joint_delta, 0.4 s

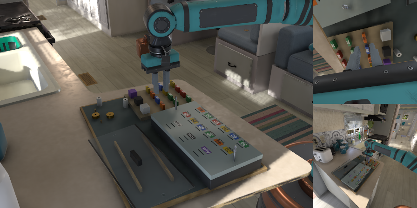R joints 37 14 78 0 88 76, 647 -447 95, 0 0 -100, 92 -39 0, 24. Camera 1342 208 608, -61 -60 -51, -69 73 -3

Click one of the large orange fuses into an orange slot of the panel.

R500500504499495500500
